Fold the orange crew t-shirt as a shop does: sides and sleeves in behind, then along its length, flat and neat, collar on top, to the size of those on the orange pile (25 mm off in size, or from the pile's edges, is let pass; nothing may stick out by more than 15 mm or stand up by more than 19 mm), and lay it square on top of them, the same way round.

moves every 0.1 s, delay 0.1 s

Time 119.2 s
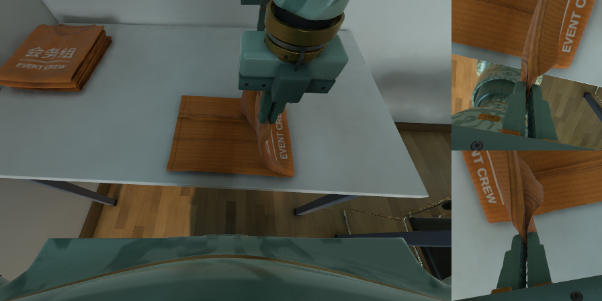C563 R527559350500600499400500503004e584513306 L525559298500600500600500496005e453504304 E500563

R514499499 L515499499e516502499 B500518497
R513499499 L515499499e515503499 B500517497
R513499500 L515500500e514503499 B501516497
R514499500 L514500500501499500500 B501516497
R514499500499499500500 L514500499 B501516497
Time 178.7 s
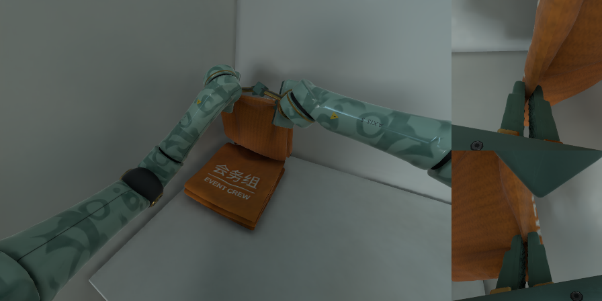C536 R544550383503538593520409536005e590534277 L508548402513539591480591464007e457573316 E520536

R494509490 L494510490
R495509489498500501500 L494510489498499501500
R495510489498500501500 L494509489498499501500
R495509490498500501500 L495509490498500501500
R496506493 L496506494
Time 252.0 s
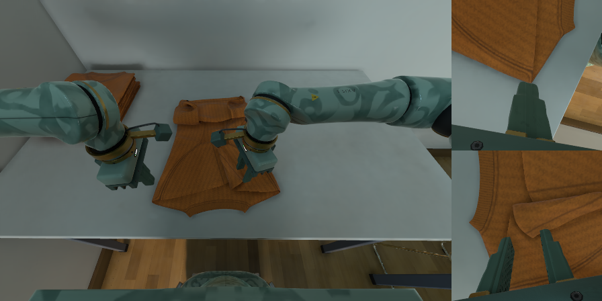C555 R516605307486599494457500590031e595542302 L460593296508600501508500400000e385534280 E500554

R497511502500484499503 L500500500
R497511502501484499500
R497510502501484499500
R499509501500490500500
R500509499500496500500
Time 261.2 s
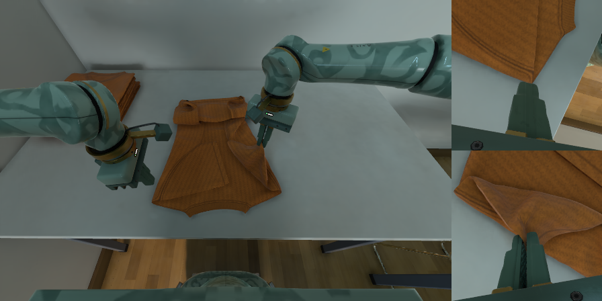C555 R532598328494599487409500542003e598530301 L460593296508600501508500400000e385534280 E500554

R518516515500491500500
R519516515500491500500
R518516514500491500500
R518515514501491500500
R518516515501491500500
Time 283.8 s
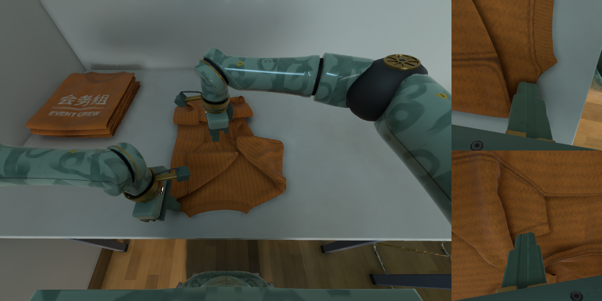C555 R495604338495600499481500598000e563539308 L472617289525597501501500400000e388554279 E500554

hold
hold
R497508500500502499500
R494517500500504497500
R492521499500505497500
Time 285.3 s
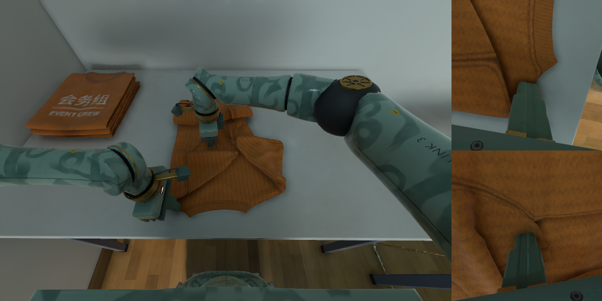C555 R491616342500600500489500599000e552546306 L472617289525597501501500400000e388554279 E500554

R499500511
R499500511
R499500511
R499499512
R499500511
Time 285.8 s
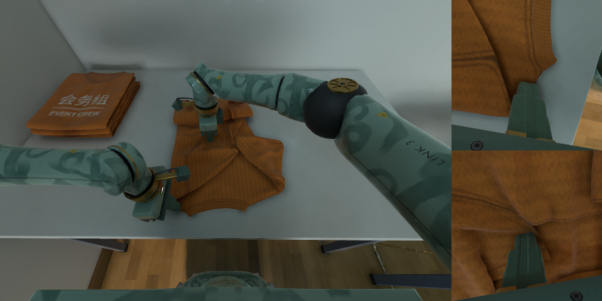C555 R491616348500600500489500599000e547547305 L472617289525597501501500400000e388554279 E500554

R499500507 L500501499
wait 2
L500502500
hold
R500497500 L500500499
R500485500500500501500 L500494498
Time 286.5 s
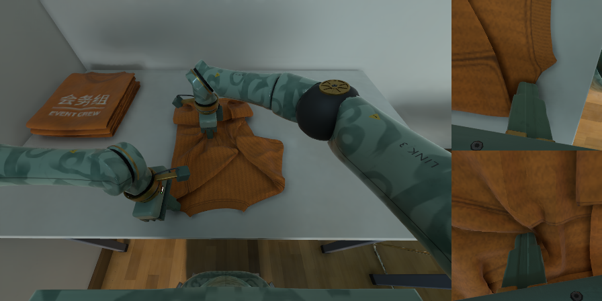C555 R490616350500600500489500599000e546547305 L472617289525597501501500400000e388554279 E500554

R500471500500500502500 L499486497
R500462499500500502500 L499480497
R502463498499500502500 L499479497500500501500
R515473490499500503500 L497481500
R530482482499499504500 L494482503
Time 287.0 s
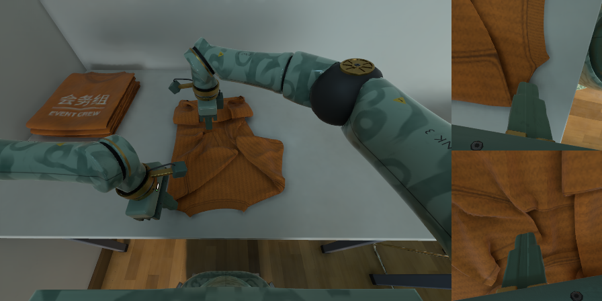C555 R491601350497600500489500599000e554537307 L472609287524597501501500400000e387548279 E500554

R538487478499499505500 L493482505499500501500
R538488477499499505500 L493482505499500502500
R538488477498499505500 L492482505500501502500
R538488477498499505500 L492482505
R538488476498499505500 L492482505500500501500
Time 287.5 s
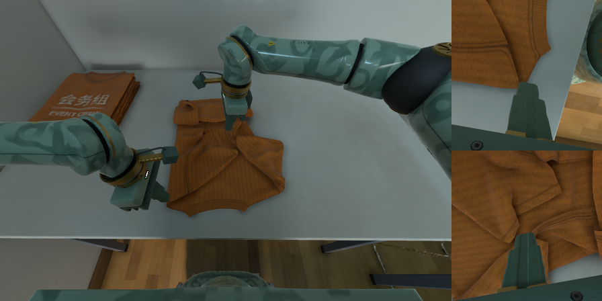C555 R510594339488599499487499599000e584535306 L468599290522598500501500400000e384541277 E500554

R538489476499499504500 L493483505500500502510
R539489477499499504500 L494486509500502502507
R538489477498499505500 L496491513500504501500
R536493475498499504500 L497493515500505501504
R534497474499499503500 L496493515500505501509
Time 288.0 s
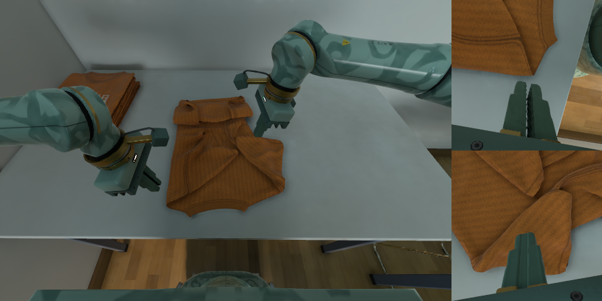C555 R530588327479598498486499599000e609534296 L465592295520598499497500400004e384537277 E500554

R532500473499500502500 L496493515500505501500
R532501473499500502500 L497493515500505501504
R532501473499500502500 L497493515500505501500
R533500473499500502500 L497493515500505500504
R532500473498500502500 L496494515500505500500
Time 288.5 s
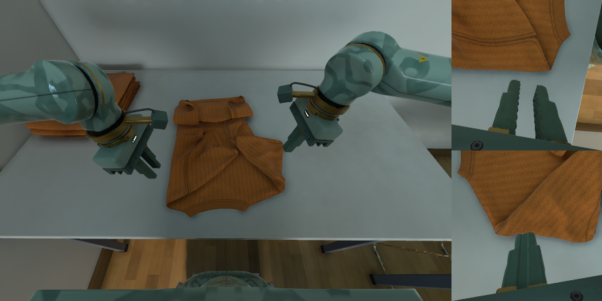C555 R547588314475597497486499599000e626536280 L463589303519598497488499401021e385535279 E500554

R532500473498499502500 L496493515501505501505
R532501474499500502500 L497493515501505501500
R533500473499500502500 L497493515500505501504
R532500473499500502500 L497493515500505501500
R530500475499500502500 L496494514500505501500
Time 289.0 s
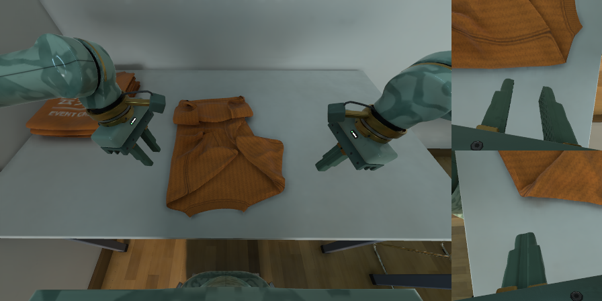C555 R564588301471596496485500599000e639536257 L461585311517598495479499402030e387534281 E500554

R519500484 L498496509
hold
R500500499 L500500500501500500500
hold
L500499499
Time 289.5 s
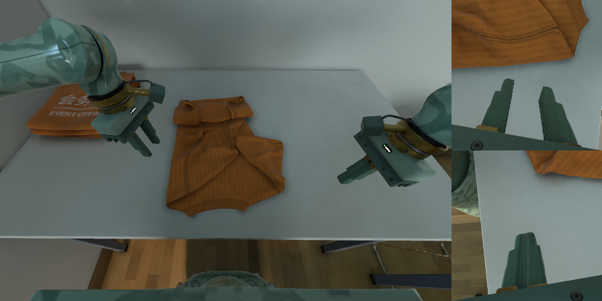C555 R570588295470595496485500599000e642536250 L460584314517599495475500403030e388534282 E500554

hold
hold
L513500505502506502500
L527500509504513505500
L535500511505516507500
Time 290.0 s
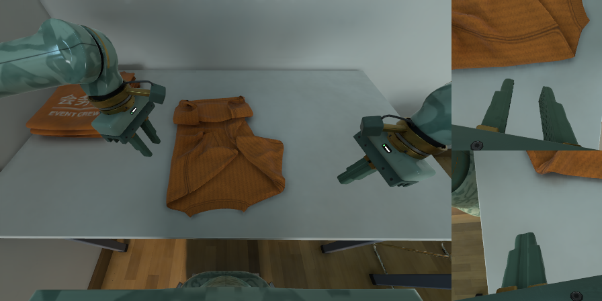C555 R570588295470595495485500599000e642536250 L464584315515599496470501405030e393533287 E500554

L534499512505516507500
L533499512505516506500
L534499511506516506500
L534499511506516506500
L534499512506516506500
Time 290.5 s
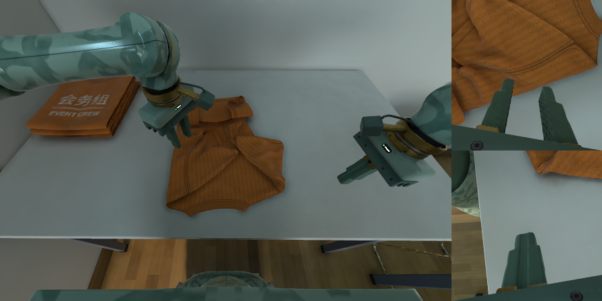C555 R570588295470595495485500599000e642536250 L481584321502600503443503418030e413531300 E500554

L534499512505516505500
L534499512505516505503
L534499512506516506500
L534499512506516506500
L535498512506516506500
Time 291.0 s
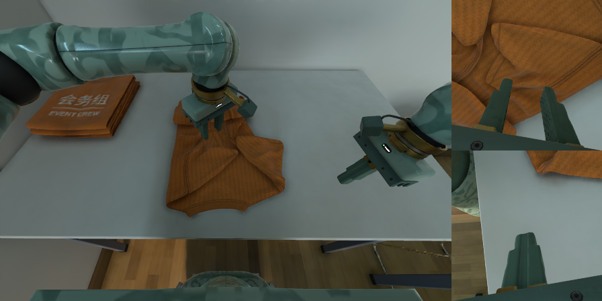C555 R570588295470595495485500599000e641536250 L499584328492599512422502438033e435530306 E500554

L534499512506516505500
L533503510506515504500
L531507507506513502500
L529509506506513500500
L529510506505513500500
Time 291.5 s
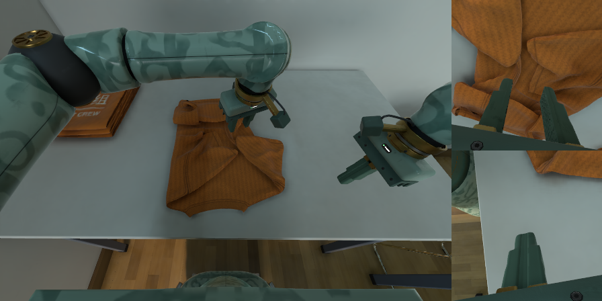C555 R570588295470595495485500599000e641536250 L516585333489596524408500460033e452534307 E500554

L529510506505513500500
L530510506506513500500
L530510505506513500500
L530509505506513500500
L530509505506513500500
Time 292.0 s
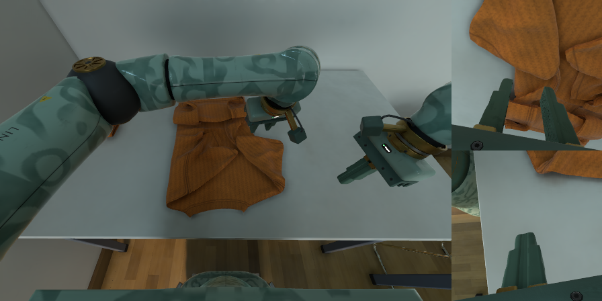C555 R570588295470595495485500599000e641536250 L532591337495594535401501483033e465541304 E500554

L530510506506513500500
L530510506505513500500
L528511505505512500500
L521515503504510500500
L513520501502507500500
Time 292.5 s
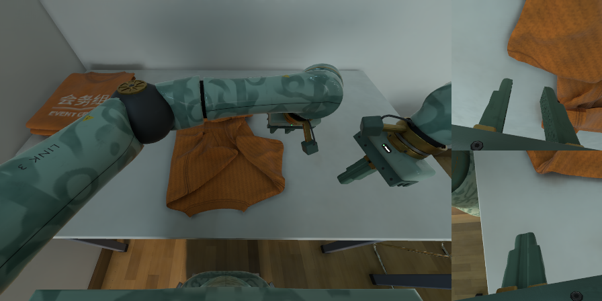C555 R570588295470595495485500599000e641536250 L547596340502590543400499505033e476547300 E500554

L508523501501505499500
L507523500500504499500
L504514499500503499500
hold
hold
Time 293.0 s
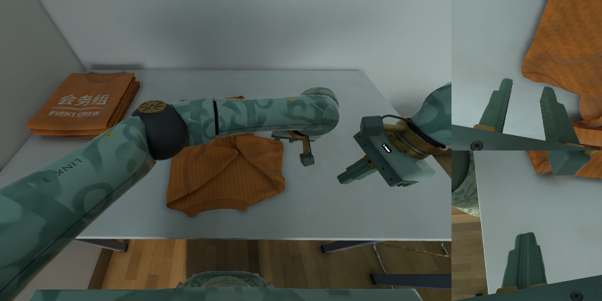C555 R570588295470595495485500599000e641536250 L551606340505590543401500513033e477552298 E500554

hold
L501507500
L502513501
L503517501
L502516502
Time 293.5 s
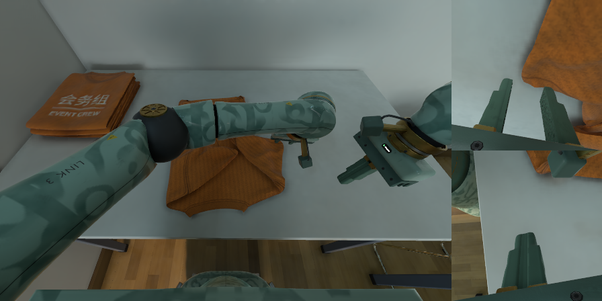C555 R570588295470595495486500599000e641536250 L551609340506590543401500513033e479554297 E500554

L501512501
L500508500
L500507499
L500506499
L500503499
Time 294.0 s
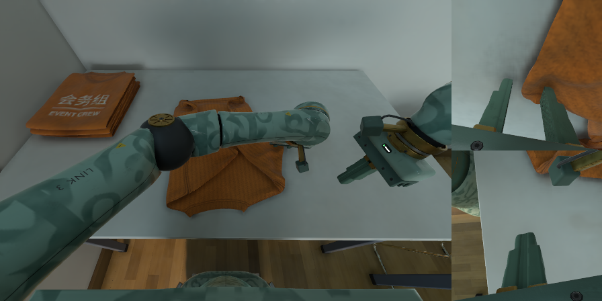C555 R570588295470595495485500599000e641536250 L552615341506590543401500513033e480557295 E500554

hold
hold
hold
L500500500500500500483
hold
hold
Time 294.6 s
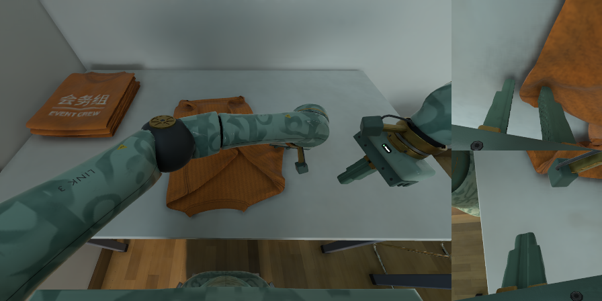C555 R570588295470595495485500599000e641536250 L552616341506590544401500513016e480557295 E500554

hold
L499500500500500500492
L499500500500500500492
L500500500500500500495
hold
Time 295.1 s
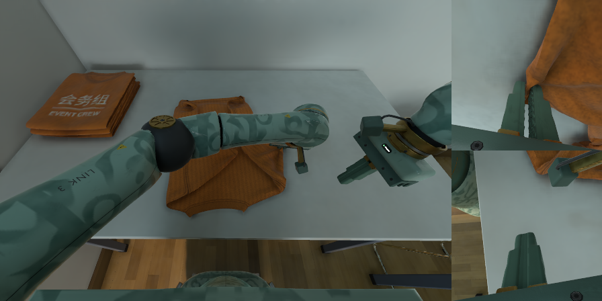C555 R570588295470595495485500599000e641536250 L552616341506590544401500513006e480557295 E500554

hold
hold
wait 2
L493491497499497500500
L487481494498495500500
L484475492497494500500
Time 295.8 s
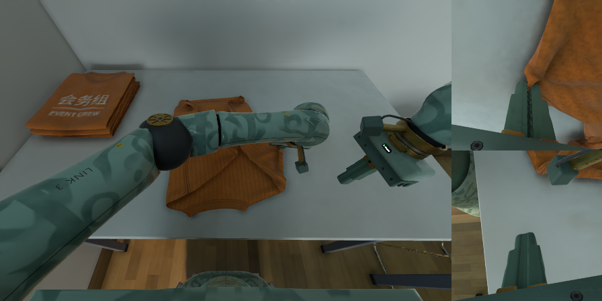C555 R570588295470595495485500599000e641536250 L549612340504590543400500509002e477555297 E500554

L484475492496493500500
L485476493496493501500
L484476493496493501500
L481478491496490500500
L479480490495487499500
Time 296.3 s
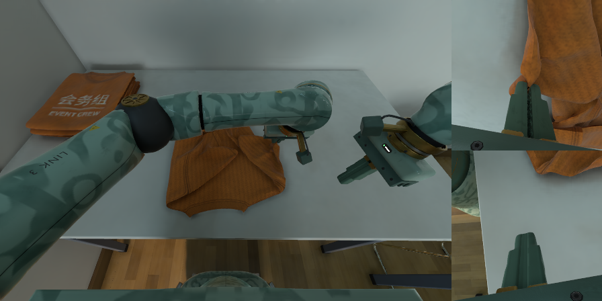C555 R570588295470595495485500599000e641536250 L541600336499593537400501496002e470549302 E500554

L478482489494486499500
L477483489493485499500
L476483489493485500500
R498500499 L476483489493485500500
R487503498500500501500 L477482489494485499500
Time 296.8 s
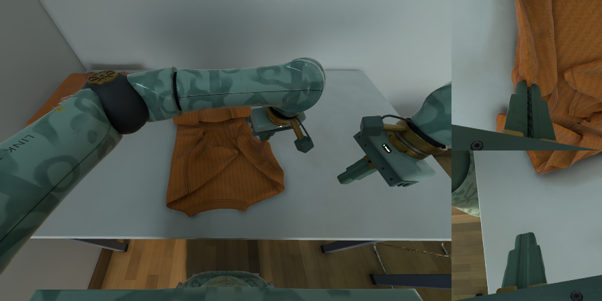C555 R570588295470595495486500599000e641536250 L529592330493596526404501471002e461542305 E500554

R474507496 L477483490494485499500
R467509495500501501500e492502525 L477490492495486499500
R466509494500501501500e490502527 L477497494495486499500
R467508494500501502500e488504527 L478501495496486499500
R466509494e487507529 L478502495497487498500
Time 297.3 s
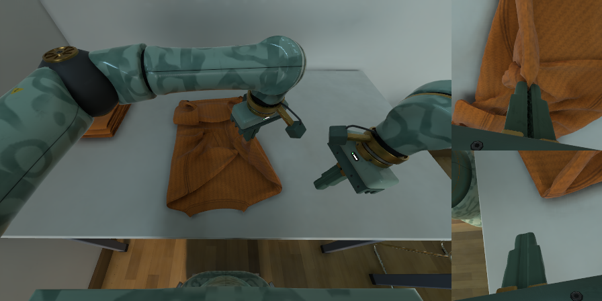C555 R554593293468595496487500599000e637538263 L518588326491598516415500448002e451536307 E500554

R467509495500501501500 L478501496497487498500
R467509495500501501500 L479501496497488499500
R467508494500501502500 L486500497498492500500
R468509494
R475511498
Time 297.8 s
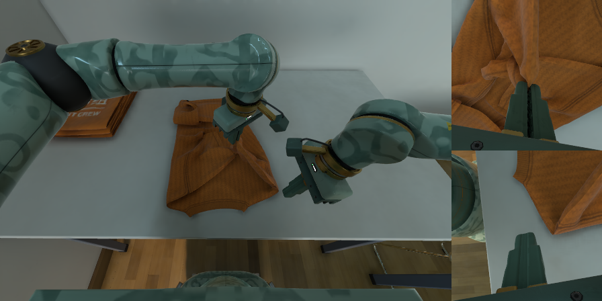C555 R537598290466594496488500599000e627543278 L510589325491599511424500435002e443534307 E500554

R483514503501500499500
R487515505501500498500
R487516505501500497500
R487515504e483504515
R489514504500500498500e485504513
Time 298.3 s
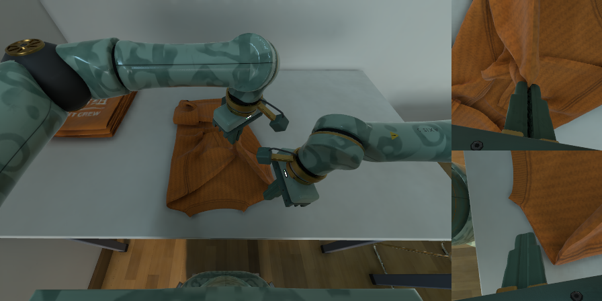C555 R529606292469595496488500599000e618547287 L510589325491599511424500435002e443534307 E500554

R493508503
R497503501
hold
hold
hold
R500504500
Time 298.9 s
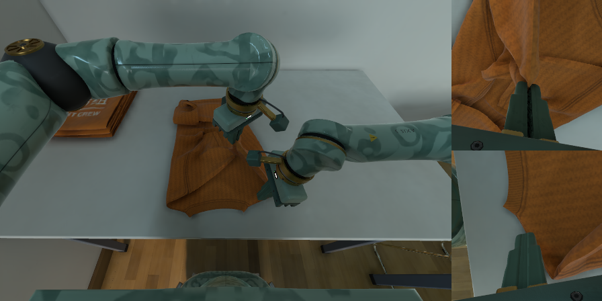C555 R527608293470595496488500599000e616548289 L510588325491599511424500435002e443534307 E500554

R500509500500501499500
R500511500
R500511501
R500511501
R499510500
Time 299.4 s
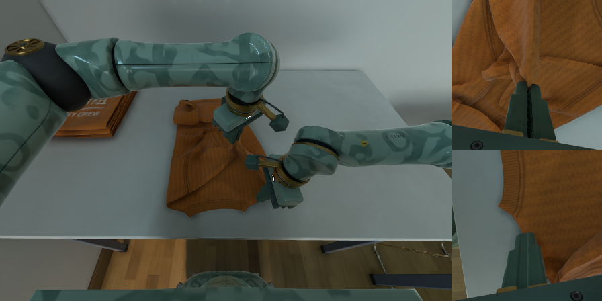C555 R527614293471596496489500599000e615551289 L510588325491599511424500435002e443534307 E500554

R499506500
hold
hold
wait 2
R500501499
hold
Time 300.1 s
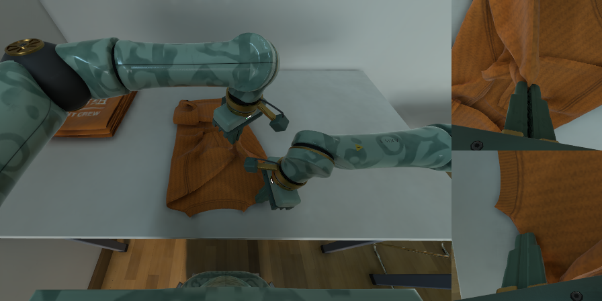C555 R527616294471596497489500599000e614552289 L510588325491599511424500435002e443534307 E500554

R500502500
R500502500
R500502499
R500501499
R500502500
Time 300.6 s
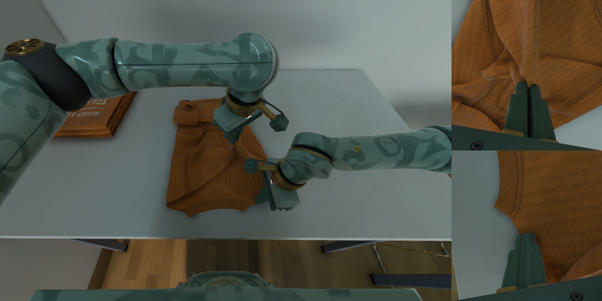C555 R527617293471596497489500599000e614553289 L510588325491599511424500435002e443534307 E500554

hold
hold
hold
L492502501500497499500
R500502500 L484503502499494499500
L480504502499492499500
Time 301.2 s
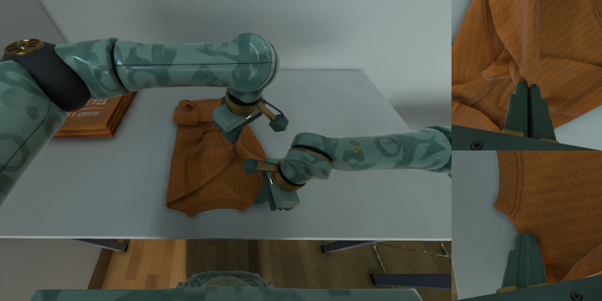C555 R527617294471596497489500599000e614553289 L508589325491599511426501433002e440535307 E500554

L481504502499491499500
R500501499 L481504503499492499500
L481504503499492500500
L481504503499492500500
L481504502499492499500
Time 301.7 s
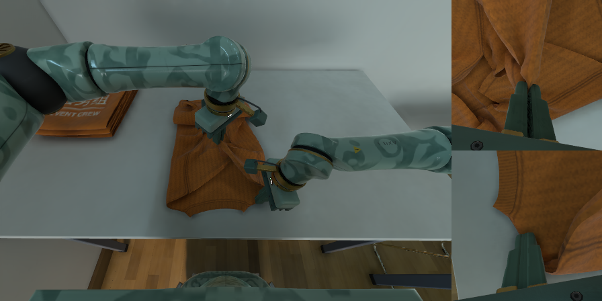C555 R527617294471596497489500599000e615553289 L498591326491599507436500423002e431535306 E500554

R500502500 L483509501499493499500
L486515500500494500500
L488518499500495500500
L488517499500495500500
R500501499 L488517499500494499500
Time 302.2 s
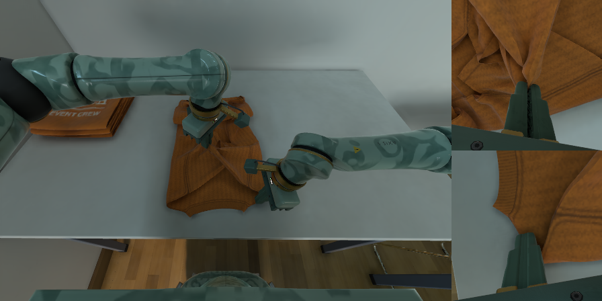C555 R527617294471596497489500599000e614553289 L490598327492600506446500416002e424540304 E500554

L488517499500494499500
L488517499499495500500
L488516498499495500500
R500502500 L493510499
L497504499
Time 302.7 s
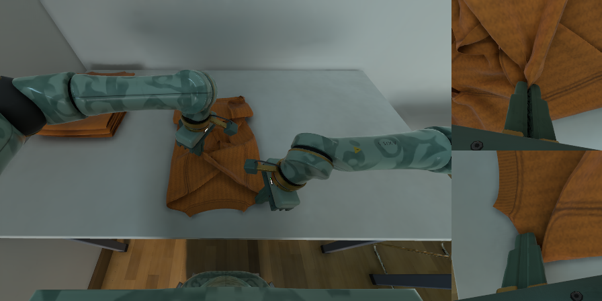C555 R527617294471596497489500599000e614553289 L484607326492600504454500411002e419545302 E500554

L500500500
hold
R500501499
L500501500
L498506500500499500500
R500502500 L497511500
